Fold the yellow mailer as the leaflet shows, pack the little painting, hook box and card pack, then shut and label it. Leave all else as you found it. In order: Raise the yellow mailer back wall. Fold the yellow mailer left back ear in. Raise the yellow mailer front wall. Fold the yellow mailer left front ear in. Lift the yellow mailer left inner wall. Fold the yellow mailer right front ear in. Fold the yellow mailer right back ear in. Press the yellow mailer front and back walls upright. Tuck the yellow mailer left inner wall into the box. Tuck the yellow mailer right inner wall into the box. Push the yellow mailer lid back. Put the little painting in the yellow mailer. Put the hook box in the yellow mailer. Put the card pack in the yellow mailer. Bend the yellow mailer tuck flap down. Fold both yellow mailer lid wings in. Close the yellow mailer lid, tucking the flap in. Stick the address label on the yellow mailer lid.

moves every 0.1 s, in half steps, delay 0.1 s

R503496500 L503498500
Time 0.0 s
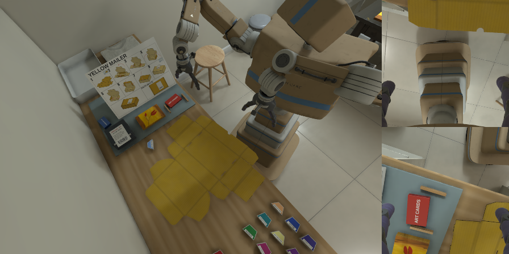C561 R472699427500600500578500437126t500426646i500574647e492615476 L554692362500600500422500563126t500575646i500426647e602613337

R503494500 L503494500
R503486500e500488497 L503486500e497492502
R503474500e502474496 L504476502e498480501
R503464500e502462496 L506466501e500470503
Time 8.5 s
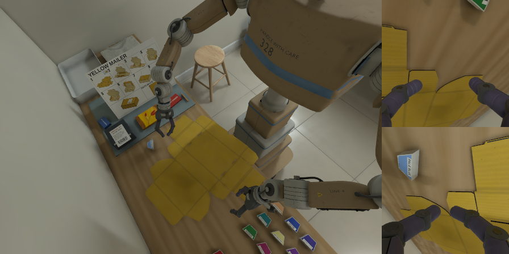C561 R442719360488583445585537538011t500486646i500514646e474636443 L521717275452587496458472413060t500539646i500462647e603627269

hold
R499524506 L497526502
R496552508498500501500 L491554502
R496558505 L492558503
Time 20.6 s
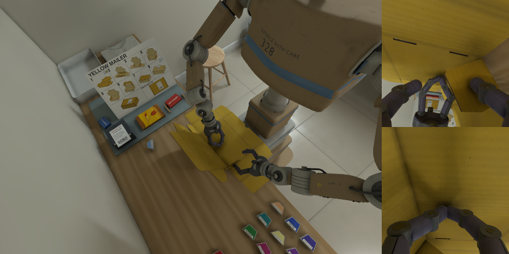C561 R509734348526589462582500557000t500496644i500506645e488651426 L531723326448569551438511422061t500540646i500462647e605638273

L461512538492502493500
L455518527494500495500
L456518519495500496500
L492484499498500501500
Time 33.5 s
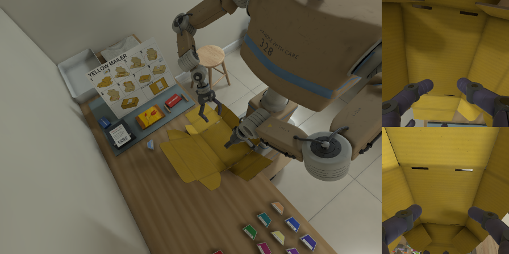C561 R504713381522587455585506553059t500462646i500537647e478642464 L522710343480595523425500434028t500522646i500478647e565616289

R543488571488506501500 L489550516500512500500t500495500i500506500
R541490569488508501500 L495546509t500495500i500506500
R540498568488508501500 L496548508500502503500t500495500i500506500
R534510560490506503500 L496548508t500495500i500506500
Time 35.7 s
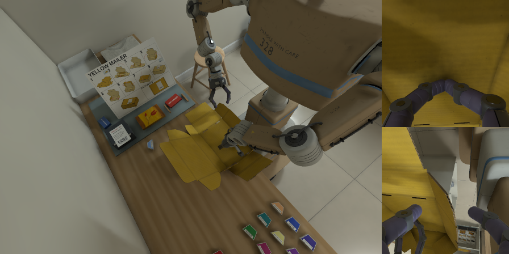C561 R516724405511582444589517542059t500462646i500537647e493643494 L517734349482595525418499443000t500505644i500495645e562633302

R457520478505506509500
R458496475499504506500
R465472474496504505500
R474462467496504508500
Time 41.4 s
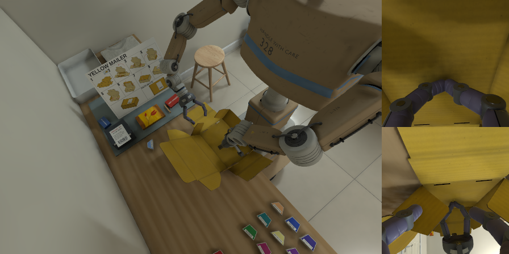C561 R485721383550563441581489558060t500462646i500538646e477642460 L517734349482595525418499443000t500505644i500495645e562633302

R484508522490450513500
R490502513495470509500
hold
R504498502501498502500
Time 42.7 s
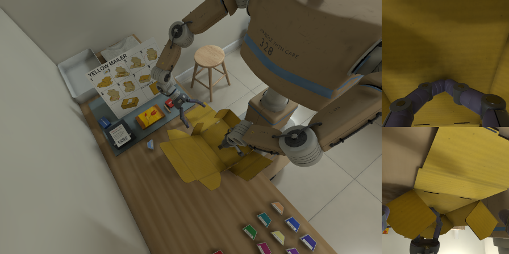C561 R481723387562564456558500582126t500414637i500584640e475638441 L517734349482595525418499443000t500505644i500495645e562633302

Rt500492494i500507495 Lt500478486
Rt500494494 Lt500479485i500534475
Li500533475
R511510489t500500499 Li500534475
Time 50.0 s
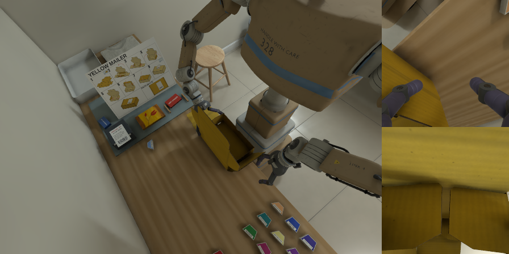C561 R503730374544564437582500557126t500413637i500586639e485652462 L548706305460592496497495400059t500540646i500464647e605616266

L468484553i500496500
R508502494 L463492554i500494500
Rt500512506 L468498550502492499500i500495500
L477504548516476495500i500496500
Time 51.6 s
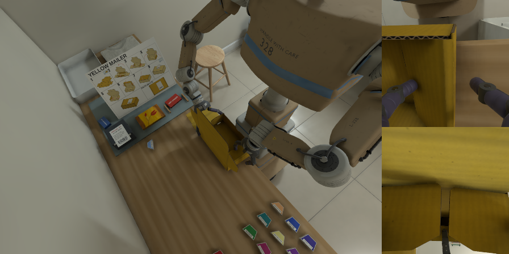C561 R503730374543564437582500557126t500412637i500585638e485652462 L535725328480598502554512417067t500540646i500456647e573629286

Li500504500
L500502497497502500500t500495500i500499500
L498508497496500498500i500499500
L495514496495500496500t500495500
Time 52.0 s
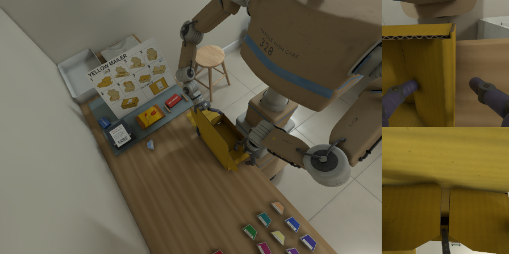C561 R503730374543564437582500557126t500412637i500585638e485652462 L535726328481598501553511416065t500538646i500456646e573630286

L496516495495500496500t500495500
L495516496495500496500t500495500
L495516496495500496500t500495500
L498514497t500495500i500501500
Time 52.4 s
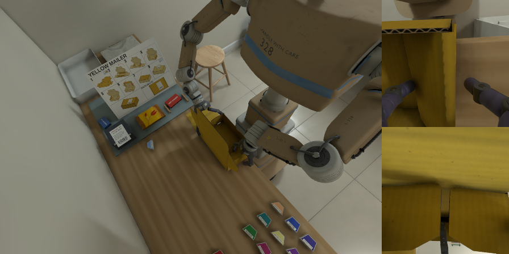C561 R503730374543564437582500557126t500412637i500585638e485652462 L533729327483599498554507416061t500531646i500454646e571631290

L502508499496500498500t500495500
L502502499496500498500t500495500
L502500499496500498500t500495500i500501500
L503498500496500498500t500495500
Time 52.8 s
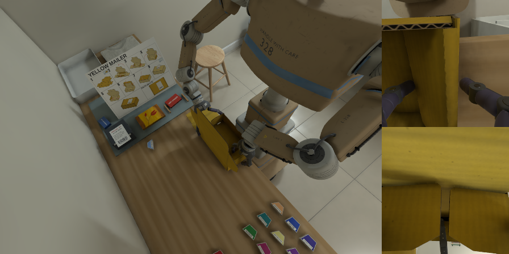C561 R503730374543564437582500557126t500412637i500586638e485652462 L533731327485599495554504416056t500526646i500453646e569633292

Rt500510506i500481508 L503498500496500498500t500495500
L502498499498500497500t500495500i500501500
L502498499498500497500t500495500
Lt500495500
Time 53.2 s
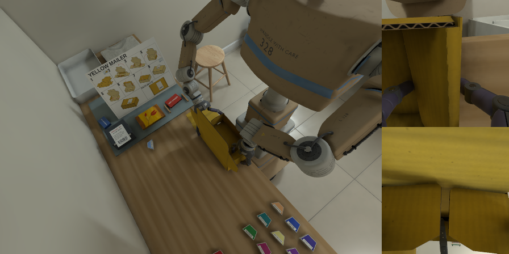C561 R503730374543564437582500557126t500412637i500585638e485652462 L533731327487599493554501416051t500520646i500452646e568632294

L504498499t500493497i500514500
Lt500483492i500532496
L503498498t500474486i500547488
L503498498t500475486i500541488
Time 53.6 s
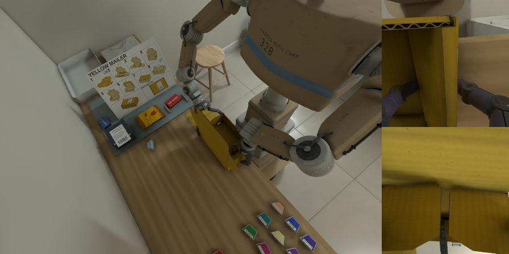C561 R503730374543564437582500557126t500412637i500586638e485652463 L533731326488599492554500416033t500515644i500466646e567632294

L501496502501500502500t500470485i500529489
L499496506502500503500t500473488i500516495
L499496506t500473488
L499496506504500502500t500474486i500518493
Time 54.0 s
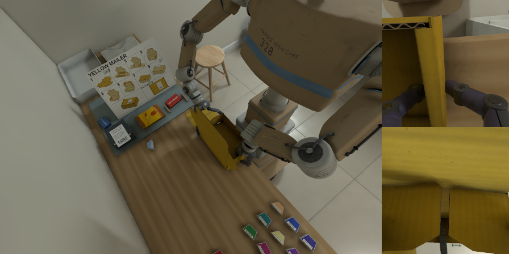C561 R502730375543565437582500557126t500411637i500586638e485652463 L534731325487599492554500416003t500503643i500484643e568632293

L499496506508500504500i500520491
L499496506511500507500t500476484
L499494506511500507500
L499494506512500509500
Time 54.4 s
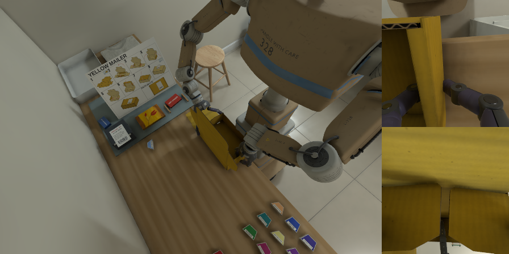C561 R502730375543564437582500557126t500411637i500586638e485652463 L534731324484599497554506416003t500502643i500483643e572633289

L501496504512500509500i500522490
L501496504512500509500
L501496504511500507500
L500494503511500507500
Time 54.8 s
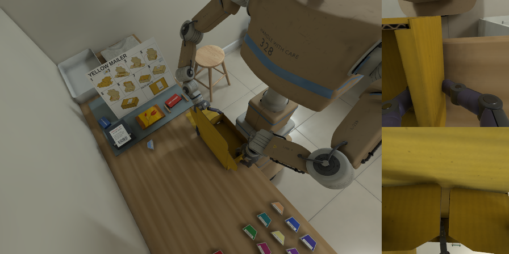C561 R502730375543564437582500557126t500411637i500586638e485652463 L534731324480598503553514417003t500501643i500482644e576633285

L500494503512500506500e519496482
L501496502511500507500
Lt500479486i500525488
hold
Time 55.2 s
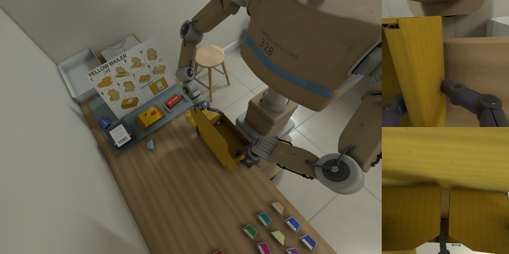C561 R502730375543564437582500557126t500411637i500586638e485652463 L535731324476597510553521418003t500500643i500481644e581633281

hold
L499498506498500497500
L499502506489500493500
L498502507487500493500
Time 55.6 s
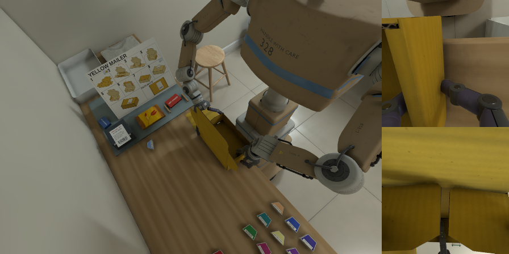C561 R502730374543564437582500557126t500411637i500586638e485652463 L535732324478597508553519417003t500500643i500481644e580633282

L498502507487500493500
L499504506485500491500
L499506506485500491500
L501510504485500491500
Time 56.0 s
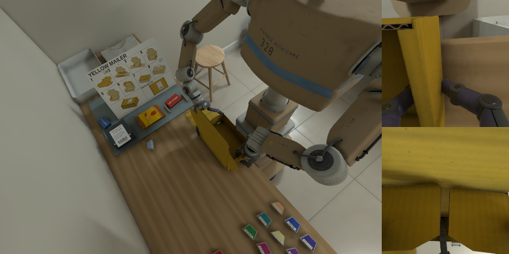C561 R502730374543564437582500557126t500411637i500586638e485652463 L535732324484599497554506416003t500500643i500481643e573633288

L501512504485500491500t500481488
Rt500510505i500480508 L501512504491500492500t500481487i500527488
hold
hold
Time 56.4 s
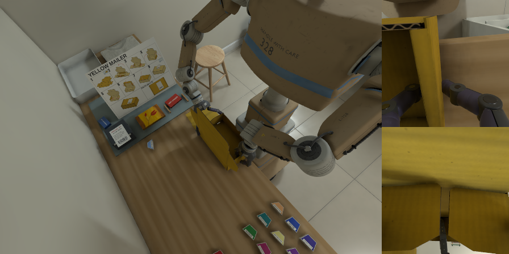C561 R502730374543564437582500557126t500411637i500585638e485652462 L535732324489599489554497416003t500501642i500482642e568633294

hold
L501508502t500485491i500520493
L501506502t500495497i500507498
L501504502t500501500i500499500
L503502500t500503500i500497500
L502500503501500502500t500504500i500495501
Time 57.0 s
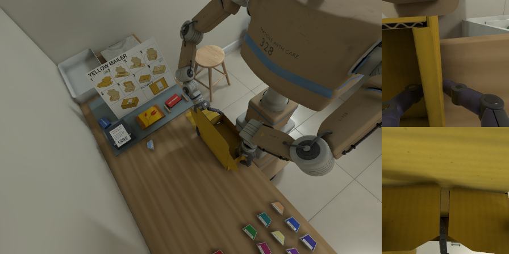C561 R502730374544564437582500557126t500411637i500585638e484652462 L534732324489599490554497416005t500502643i500481642e567633294

L501496504t500520502i500489503
L501494504502500503500t500525502i500486504
L500494503t500521502i500486504
L501494502502500503500t500507501i500489503
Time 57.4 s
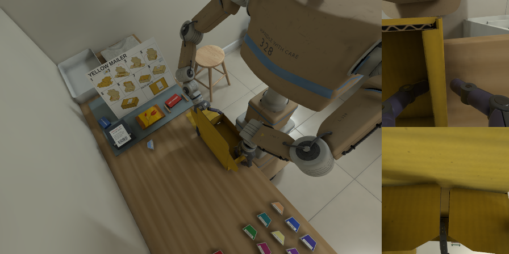C561 R502730374543564437582500557126t500412637i500585639e485652462 L534732325488599491554498416032t500519645i500471645e568633294

L500494503504500502500t500499501i500493502
L500494503
L500494503501500502500i500499500
L501494502501500502500i500502500
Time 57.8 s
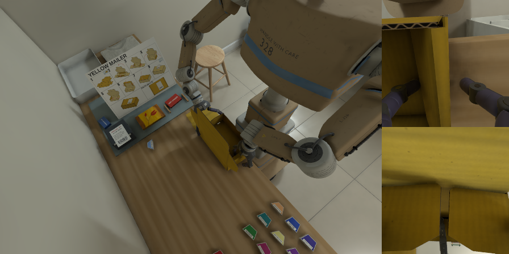C561 R503730374543564437582500557126t500412637i500585639e485652462 L533731326487599493554501416050t500526646i500459648e568633293

L503496500i500503500
Li500505499
Li500506499
Li500506499
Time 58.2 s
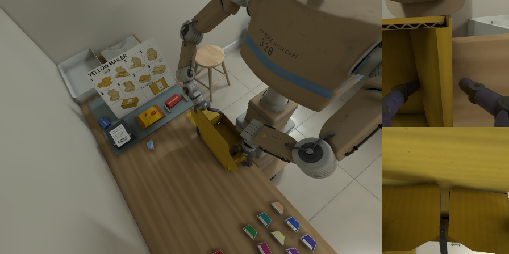C561 R503730374543564437582500557126t500412637i500585639e485652462 L533731326487599493554501416048t500526646i500461647e568633293

Li500506499
L503498498i500506499
L505500496i500506499
hold
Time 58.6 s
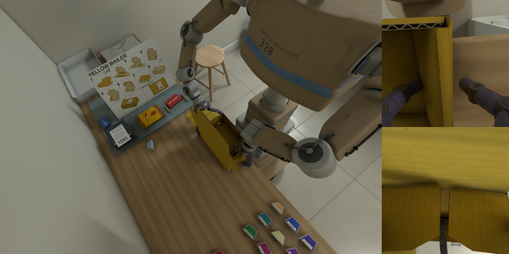C561 R503730374543564437582500557126t500412637i500585639e485652462 L533731326487599493554501416045t500526646i500464647e568633293

hold
Li500504500
hold
hold
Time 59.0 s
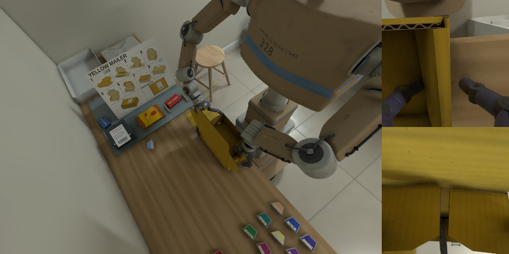C561 R503730374543564437582500557126t500412637i500585639e485652462 L534731326487599493554501416043t500526646i500466646e569633293

hold
hold
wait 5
L504496499501500502500t500495500i500502500
L504494499504500502500i500501500e502492493
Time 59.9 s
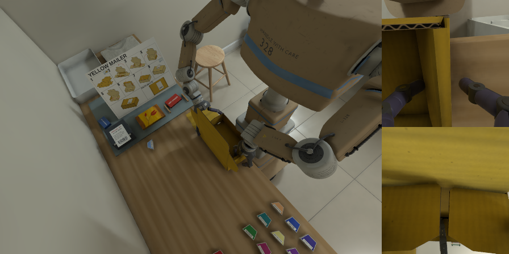C561 R503730374543564437582500557126t500412637i500585639e485652462 L534731326487599493554502416043t500526646i500467647e569633293

Lt500495500
L503496500502500503500t500495500i500501500
L503496500502500503500t500495500
L504496499504500502500t500495500
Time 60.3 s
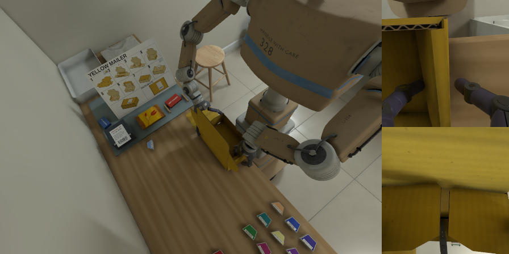C561 R503730374543564437582500557126t500412637i500585639e485652462 L534731326485599495554504416037t500519646i500466647e569632291

L504496499505500504500t500495500
L504496499506500505500t500495500
L504496499509500505500t500495500
L505496496509500505500t500495500
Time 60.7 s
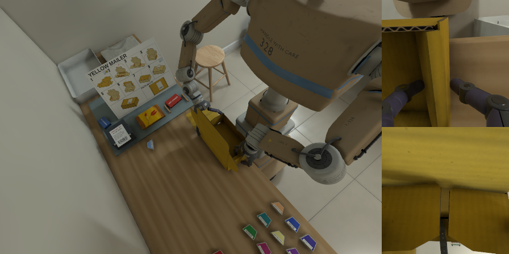C561 R503730374543564437582500557126t500412637i500585639e485652462 L534730326482598499554509416031t500513646i500466647e572632288

L505496496509500505500t500495498i500510498
L503496498509500505500t500486492i500527492
L503496498509500505500t500477486i500541484
L503496500511500507500t500476485i500538483
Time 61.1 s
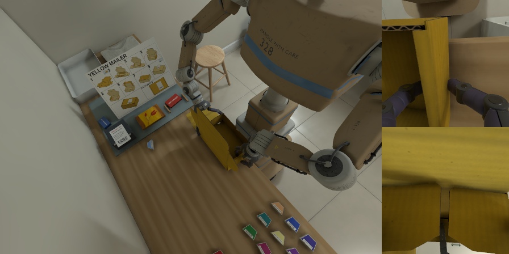C561 R503730374543564437582500557126t500412637i500585638e485652462 L535730325479597506553517417006t500505643i500483643e578632283

L502496503511500507500t500476486i500526488
L501496502508500507500t500476487i500524489
L500494503506500505500i500525489
Li500527487
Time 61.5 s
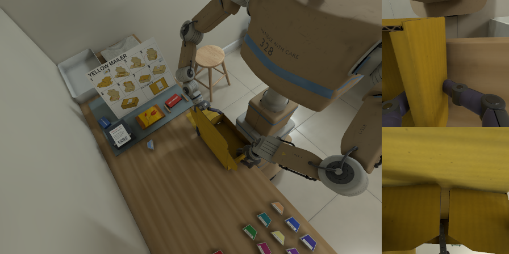C561 R503730374543564437582500557126t500411637i500585638e485652463 L535730324475596511553524418003t500502643i500483644e582632280

Li500528486
hold
L498498507500500500500
L501502507495500496500
L501504507488500491500
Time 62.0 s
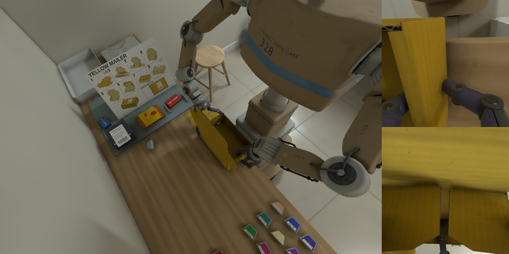C561 R502730374543564437582500557126t500411637i500585638e485652463 L535730324475596512553524418003t500502643i500483644e582632280

L499506506485500491500
L499506506484500489500
L501506504484500489500
L502510503483500491500
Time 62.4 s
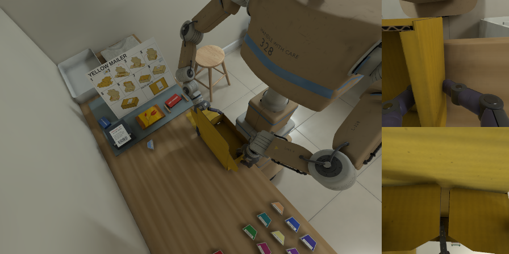C561 R503730374543564437582500557126t500412637i500585639e485652462 L535731324482598501554511416003t500502643i500483643e574633287

L502514503483500491500
L504516502484500489500
Lt500479487i500529486
L503514500495500496500
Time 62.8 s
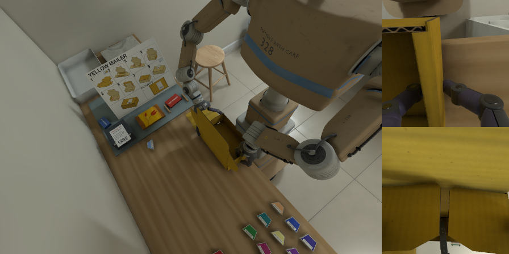C561 R503730374544564437582500557126t500411636i500585639e485652462 L535732324487599491554499416002t500502643i500483642e569633292

L504514499498500497500
hold
hold
Lt500481489i500526490
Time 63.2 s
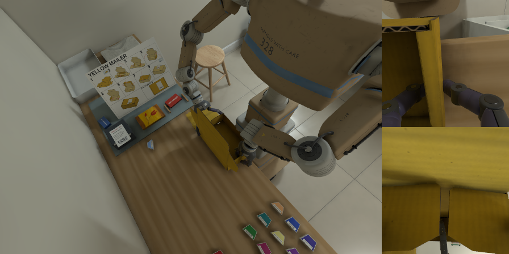C561 R503730374544564437582500557126t500411636i500585639e485652462 L535732324489599490554497416003t500502643i500483642e568633294

Lt500487493i500518495
Lt500491496i500511498
Lt500494497i500507499
Lt500496498i500504500
Lt500497499i500503500
Lt500498500i500502501
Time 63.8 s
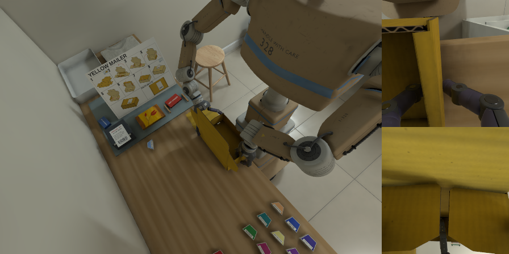C561 R503730374544564437582500557126t500411637i500585639e485652462 L535733324489599490554497416005t500502643i500481643e568634294

L504504502t500499501i500501501
Lt500499500i500501500
Lt500499499
Lt500501499i500500499
Lt500503499i500497499
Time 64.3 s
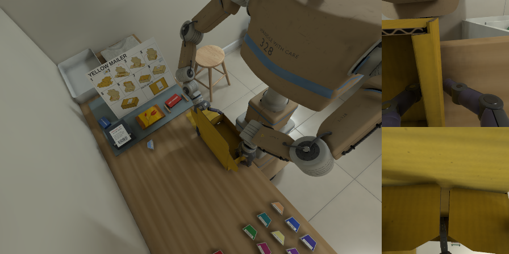C561 R503730374544564437582500557126t500412637i500585639e485652462 L535734324489599489554497416007t500503644i500480644e568634294

Lt500505500i500495500
Lt500518501i500491501
Lt500517502i500490502
Li500489503
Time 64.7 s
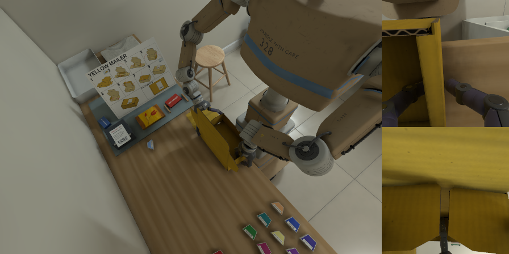C561 R503730374544564437582500557126t500412637i500585639e485652462 L535734324489599489554497416018t500510644i500476644e568634295

Lt500505501i500490503
Li500490503
Li500490503
Li500490503
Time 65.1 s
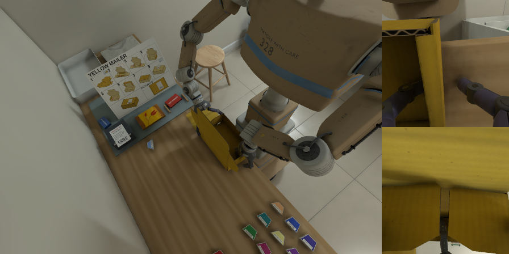C561 R503730374544564437582500557126t500411637i500585639e485652462 L535733324489599489554497416036t500523646i500471646e568634294

Li500489503
hold
Li500489503
hold
Li500489503
Li500488502
L503504500
hold
Li500488502
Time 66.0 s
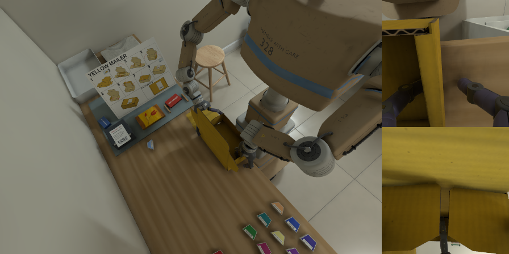C561 R503730374544564437582500557126t500412637i500585639e485652462 L535733324489599490554497416037t500523646i500470647e568634294

L501504502i500488502
hold
Rt500508505i500482508
Rt500506503i500487506
Rt500504502i500490505 Li500487502
Rt500503502i500492504
Ri500493504
Rt500502502i500495503
Ri500496503
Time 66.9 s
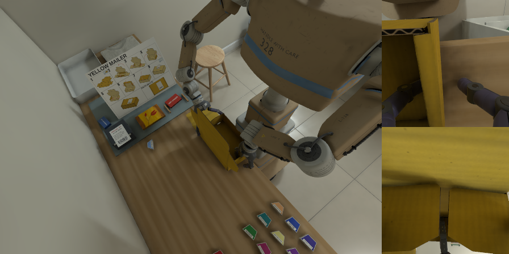C561 R503730374544564437582500557126t500410636i500586639e485652462 L535733324489599490554497416038t500523646i500469647e568634294

Ri500496502
hold
Lt500496500i500494501
Ri500496502 L500500503501500502500i500498500
L499496506505500504500t500496500i500499500
L500492503505500504500t500496500
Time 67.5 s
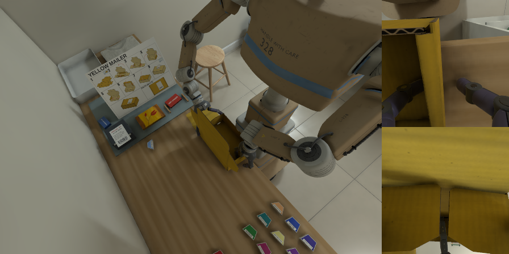C561 R503730374543564437582500557126t500410636i500586638e485652462 L535733324489599490554498416037t500521646i500467647e568634294

Rt500502501 L500490503505500504500t500496501i500501500
Ri500497502 L500488503506500505500t500496501
L500488503506500505500t500496500e506490488
L501492502505500504500t500494500i500501500
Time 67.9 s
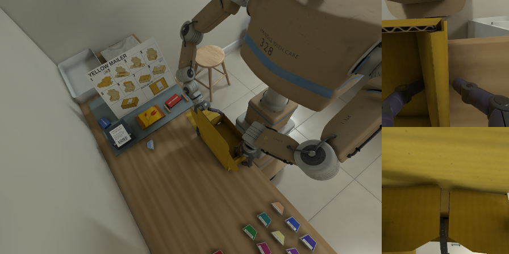C561 R503730374543564437582500557126t500410636i500587638e485652462 L534732325486599495554503416034t500516646i500466647e570633291

L502496499505500504500t500494500
L504498499505500504500t500499500
L504496499505500504500t500490495i500519496
L503498500505500504500t500481489i500535488
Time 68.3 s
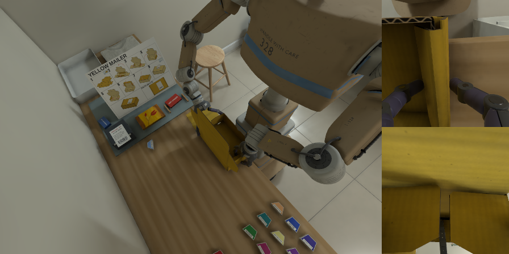C561 R503731374543564437582500557126t500409636i500588638e485652462 L534731325483599499554508416031t500512647i500465647e573632288

L502498499505500504500t500474484i500544481
L501496502505500504500t500477485i500530486
L501496502505500504500t500475486i500524489
L501500504500500500500
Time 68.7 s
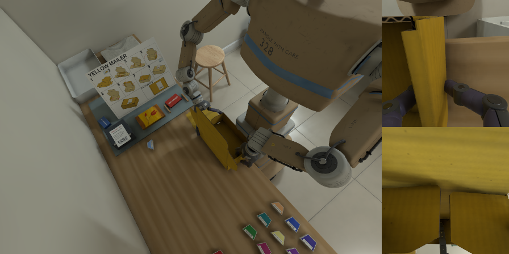C561 R503731375543565437582500557126t500409635i500588637e485652462 L534731325481598502554512416003t500504642i500485642e575632286

L499502506495500496500
L498502507492500496500i500527487
L498502507492500496500
L499504506491500495500
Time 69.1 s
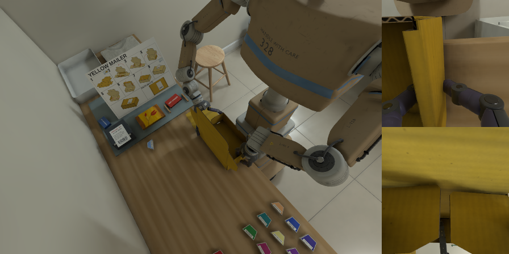C561 R502731375543565437582500557126t500409635i500588637e485652463 L534732325483599499554509416003t500503643i500483643e573633288

L499504506491500495500
hold
Lt500478486i500526488
hold
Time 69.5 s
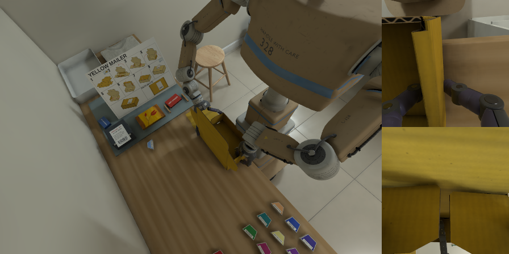C561 R502731375543564437582500557126t500409635i500588637e485652462 L534732325486599494554502416003t500503643i500484643e570633292

hold
Rt500501501i500497501
Rt500501500i500500501
Rt500498498i500502498 Lt500477485
Rt500496496i500505497
Rt500495496i500504497
L501504504
